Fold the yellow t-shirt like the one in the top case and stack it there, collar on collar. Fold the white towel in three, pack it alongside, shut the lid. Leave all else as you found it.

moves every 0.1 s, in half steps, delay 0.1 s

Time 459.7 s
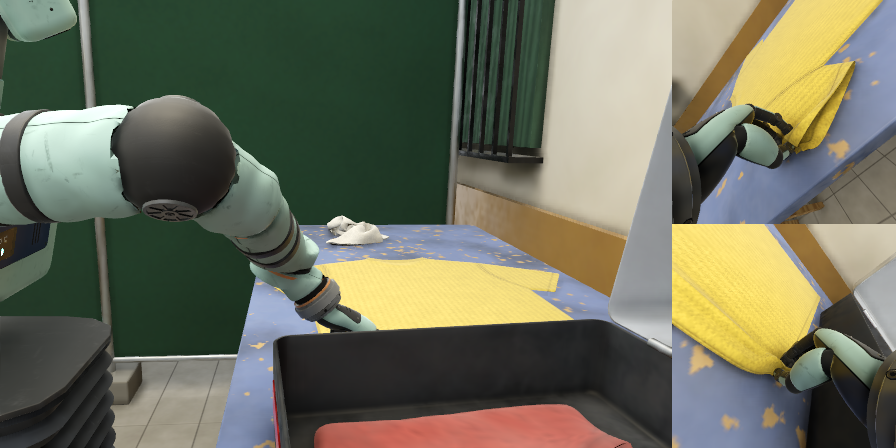C511 R507584411501600500600500509002t513537601i517550603m503552603e468505345 L465584535500600500400500491000t512461600i519452603m503452602e371524546

Rt500505499i500495499 Lt503498500i500505499m501501501
Rt500502500i500496499m500498500 L497504501t503500501i500504500m501500501
Rt500500501i500498500m500499500 Lt502501502i500502500m500500501
Rt500502500 Lt502502501i499501500
R497506498 Lt501506502i500497501m500498501
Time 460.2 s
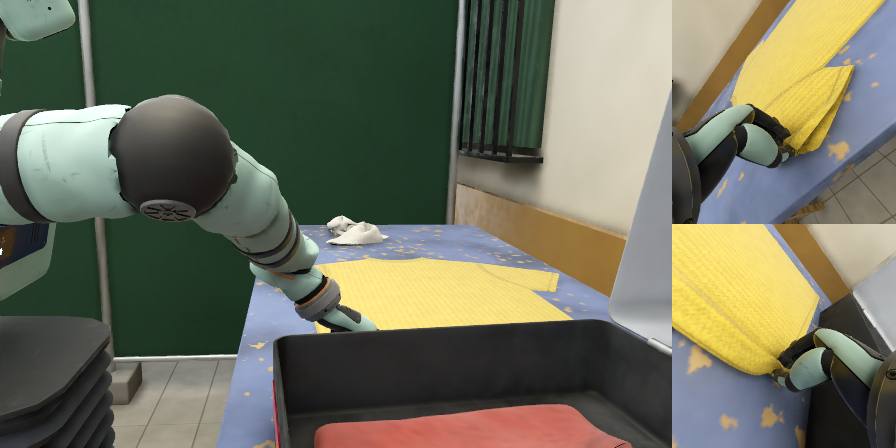C511 R507584411501600500600499508003t513535603i517549604m504551604e468505345 L466584535501600500400500492000t512464602i518453604m503451604e371524546

Rt501512495i500491497m500495499 Lt501502501i500499500m500499501
R498504499t503524487i499483493m500491497 Lt502494499i500504499m500501500
Rt504529481i499479489m500488495 Lt502485494i499509496m500504498
Rt505529481i500479489 L497504501t503482492i499512495m500505498
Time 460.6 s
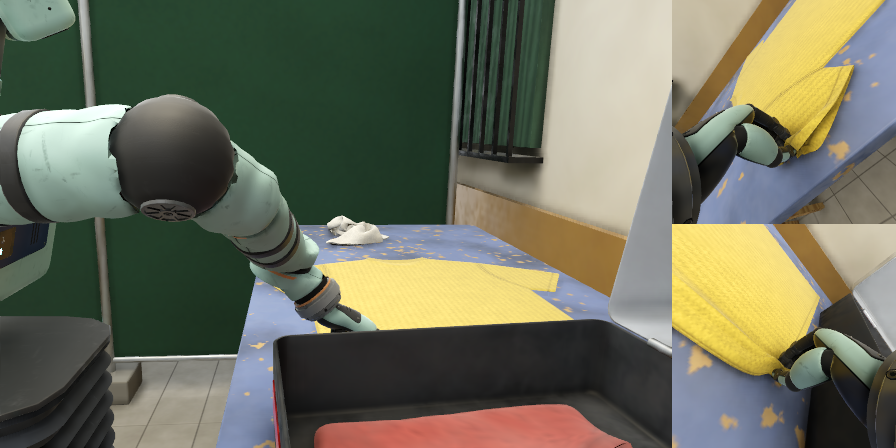C511 R507584411501600500600500509001t512536602i515549604m504550604e468505345 L466584535500600500400500492000t512464603i518453604m503452604e371524546

Rt505529481i501478489 Lt505472484i499519491m501509496
R497506498t505530481 Lt505470481i499521489m501509496
Rm501488495 L497502501t506469480i499522488m500509495
R498504499
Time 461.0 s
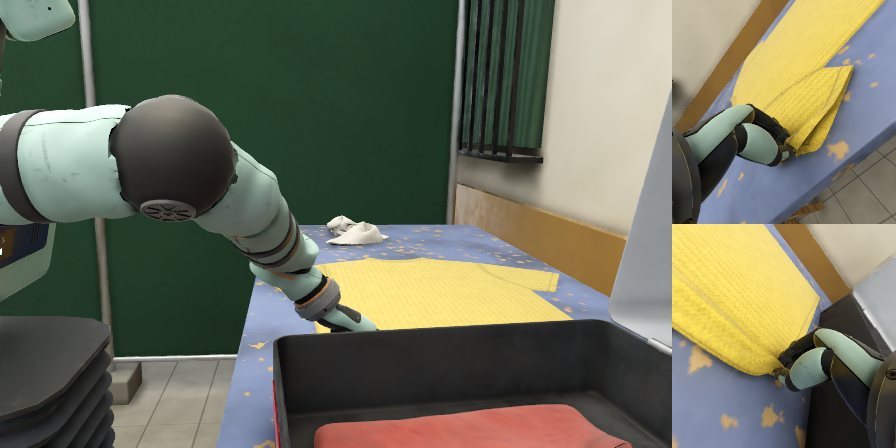C511 R507584411501600500600499509001t513536602i517549604m504550604e468505345 L465584535500600500400500492000t512463603i517453604m504454603e371524546

L497504501i499523488m500510495
hold
Lt506470480
Lt506469480
hold
Li498523488
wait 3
